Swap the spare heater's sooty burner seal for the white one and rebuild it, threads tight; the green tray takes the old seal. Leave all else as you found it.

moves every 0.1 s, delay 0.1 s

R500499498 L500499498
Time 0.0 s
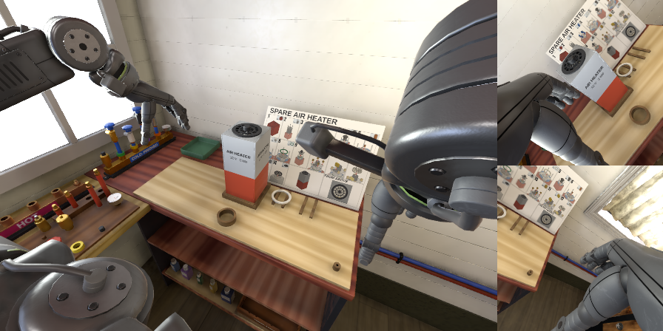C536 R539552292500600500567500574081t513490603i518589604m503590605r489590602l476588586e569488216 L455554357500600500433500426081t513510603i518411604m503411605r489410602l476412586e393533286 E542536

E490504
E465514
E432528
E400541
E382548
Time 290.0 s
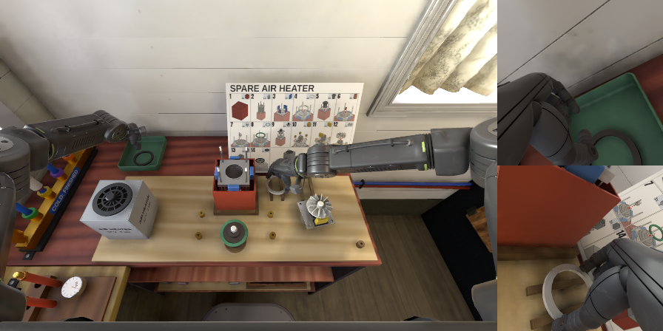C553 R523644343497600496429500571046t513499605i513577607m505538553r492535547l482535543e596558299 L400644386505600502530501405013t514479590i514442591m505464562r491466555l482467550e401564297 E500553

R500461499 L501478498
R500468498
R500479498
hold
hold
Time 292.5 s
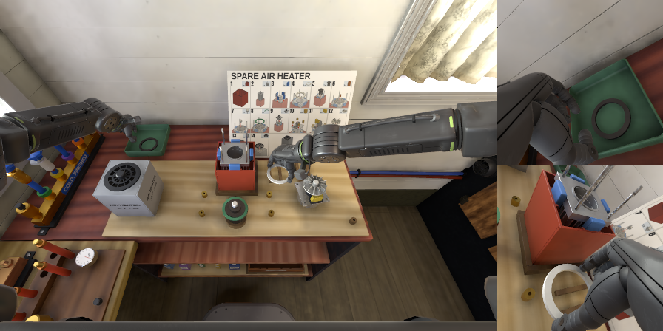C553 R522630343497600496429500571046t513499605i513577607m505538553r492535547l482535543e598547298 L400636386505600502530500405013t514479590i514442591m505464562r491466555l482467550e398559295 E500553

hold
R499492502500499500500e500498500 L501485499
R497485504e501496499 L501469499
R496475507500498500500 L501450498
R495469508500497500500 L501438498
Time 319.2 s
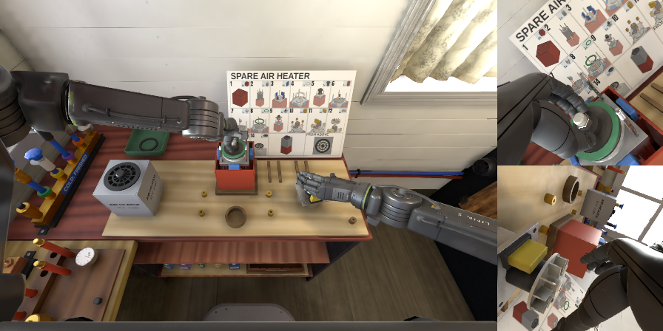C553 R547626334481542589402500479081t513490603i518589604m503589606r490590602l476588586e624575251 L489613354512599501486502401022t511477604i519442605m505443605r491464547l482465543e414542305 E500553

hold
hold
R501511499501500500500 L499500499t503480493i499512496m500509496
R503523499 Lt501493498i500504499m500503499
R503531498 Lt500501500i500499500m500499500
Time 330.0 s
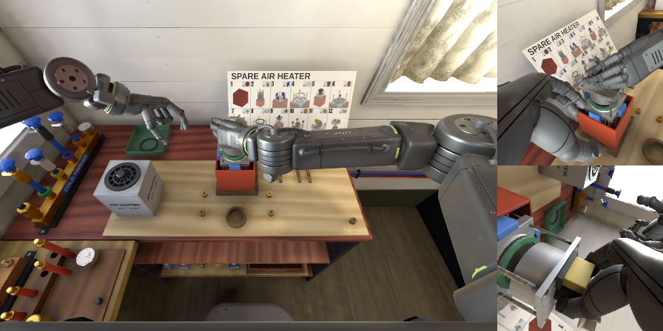C553 R491599353505546589400505503033t519518606i519564608m504563605r489592601l476588586e585564305 L457589342541586471443500418044t512489605i520432605m506433605r491467556l482467550e381546275 E500553

R501507499
R501506499
R501504498
R501503498
hold
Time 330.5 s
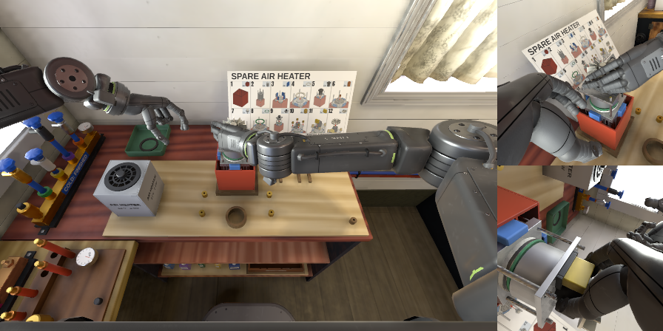C553 R491602353505546589400505503033t519518606i519564608m504563605r489592601l476588586e584566304 L457589342541586471443500418044t512489605i520432605m506433605r491467556l482467550e381546275 E500553

hold
hold
hold
hold
Rt495487499i501513499m500513500
Rt493474498i500509500m501521501
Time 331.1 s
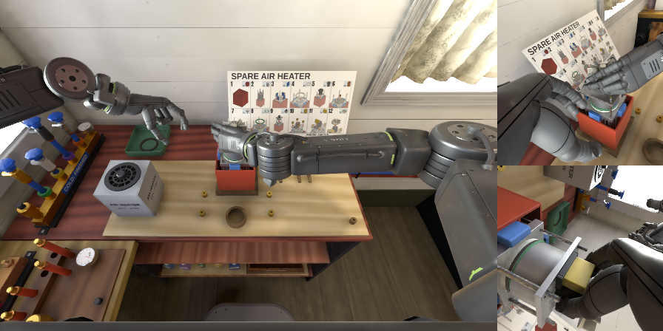C553 R491603353505546589400505503033t519518606i519564608m504563605r489592601l476588586e584567304 L457589342541586471443500418044t512489605i520432605m506433605r491467556l482467550e381546275 E500553

Rt491466494i499514499m501522501
R501500499t493471493i499512498m500522498
Rt496488496i499513497m499511499
Rt498500501i500511497m499504500
Rt500506503m499498501
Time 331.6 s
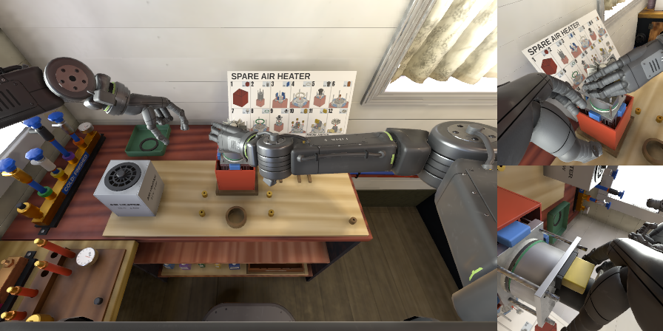C553 R491603353505546589400505503081t509484600i518584606m504592604r489592601l476588586e584567304 L457589342541586471443500418044t512489605i520432605m506433605r491467556l482467550e381546276 E500553

hold
hold
R501486499i499501500e499487503
R501474499
R501465499
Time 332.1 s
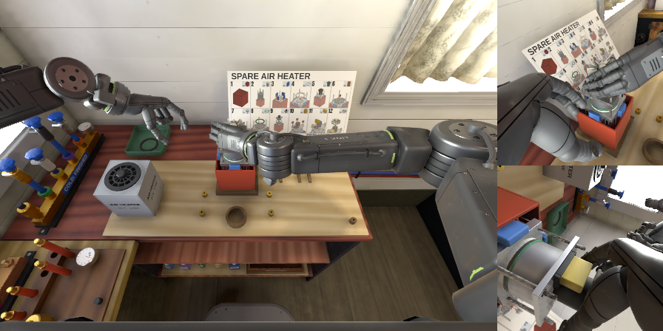C553 R491601353505546589400505503081t509489603i518589604m503590605r489592601l476588586e584566304 L457589342541586471443500418044t512489605i520432605m506433605r491467556l482467550e381546275 E500553

R501464499
R501468499
R501474499
hold
R500491499
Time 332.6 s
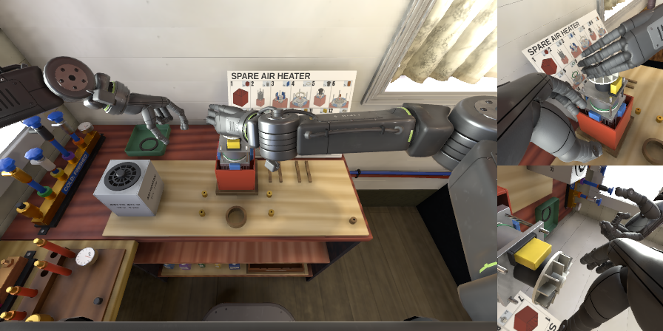C553 R491588354505546589400505503081t509490603i517588604m503590605r489592601l476588586e585557306 L457589342541586471443500418044t512489605i520432605m506433605r491467556l482467550e381546276 E500553

hold
hold
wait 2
Rm500494500r500499500
Rt501500500i498501499m500474496r500484501l500494503
Rt503500500i497501499m501454479r501457491l502471505
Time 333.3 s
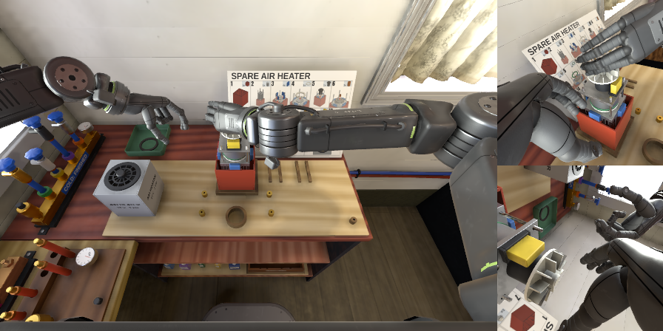C553 R490587354505546589400505503081t509490603i517588604m503589605r489592601l476588586e585555306 L457589342541586471443500418044t512489605i520432605m506433605r491467556l482467550e381546275 E500553

Rt503500500i496501499m501456465r502445467l506449489
Rt503500500i498502499m500473463r503460454l506453467
Ri498503499m500491479l503474462
Rm501498493r501498483l500495474
Rm501499496l500501489
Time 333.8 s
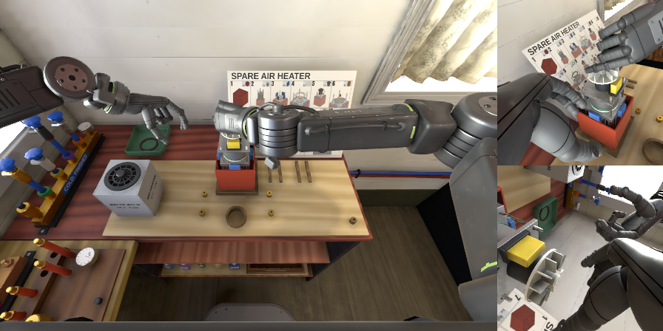C553 R490587353505546589400505503059t513490603i514586605m504537567r492534560l482532562e585555306 L457589342541586471443500418044t512489605i520432605m506433605r491467556l482467550e381546275 E500553

Rl500500496
Rr500500499l501500498
Lt500502500i499497501m499503499
Lt500508500i497490501m499516492
Lt500516500i495484500m499528476
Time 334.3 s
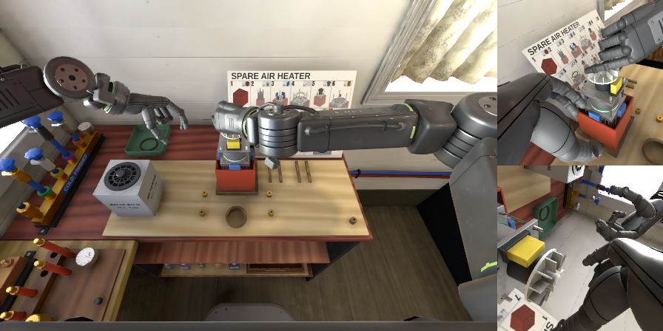C553 R490587354505546589400505503060t513490603i513589604m505536563r492534556l482533550e585555306 L457589342541586471443500418045t512489605i519430606m505434604r491467556l482467550e381546275 E500553

Lt501519499i495483498m500526467
Lt501515498i496488497m501515468
Lm501505483
Lm500502493
Lm500500496
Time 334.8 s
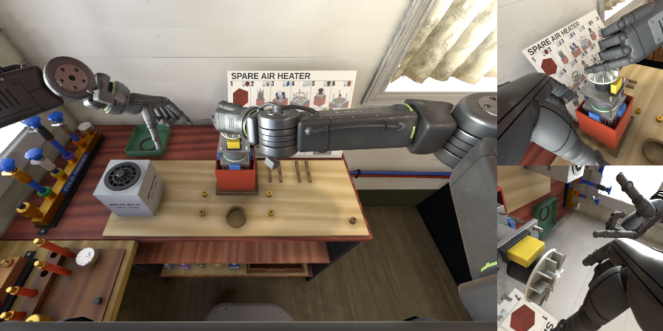C553 R490587354505546589400505503060t513490603i513589604m505536563r492534555l482533550e585555306 L457589342541586471443500418060t513510603i513413604m505464566r491467556l482467550e381546275 E500553

hold
Rt500503501i500499500 Lt500499500i500501500
R507500495494505503500t500509499i500494501 L502504496500498500500t499493501i499507500
R515500490486512507500t500514495i500489497 L503510493500494500500t499490499i499512493
R521501486479518510500t500515488i500485490 L504518490500490501500t500488494i500511490
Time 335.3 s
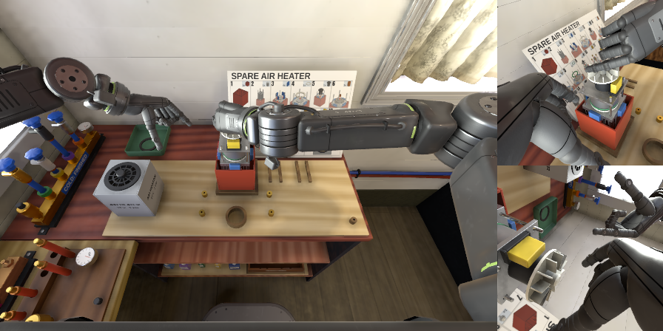C553 R491587353506549587400503505052t513496603i513585605m505536563r492534555l482533550e585555305 L457590342542586472443500418054t513507604i513418606m505463563r491467556l482467550e381546275 E500553

R524501483476521512500t500512488i500487487 L505523487500487501500t500487488i500510487e495499491
R526502483474522512500t500511492i500490490 L506528484500484501500t501489488i501509492
R527502483474522512500t501511496i501491495e514496493 L507532482501482501500t501489492i501510496
R527502484474522513500i501490499 L508536480501481501500t501489496i501510498
R527502484474523513500t501506499i501495500 L508537479501480501500t501490499i501506500
